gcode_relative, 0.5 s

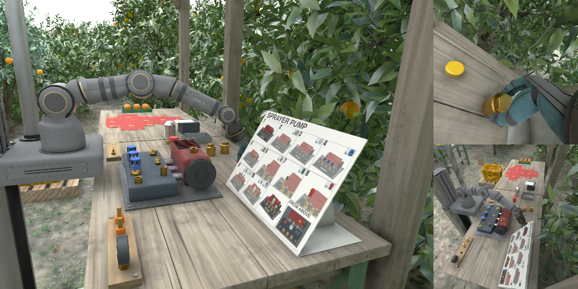R 688 -118 44, -10 3 -99, 93 -34 -11, 41, tips 13 11 105, 20 64 106, 5 64 106. Base. Camera 204 -1040 412, 35 90 -27, 94 -35 3

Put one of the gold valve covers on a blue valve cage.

G91 G1 X-2.0 Y0.7 Z11.3 A0.0 B0.0 C0.0 S21.8
M100 (thumb) 1.1 17.8 -5.1
M100 (index) -0.6 -9.5 -2.0
M100 (middle) 0.0 -9.3 -2.7
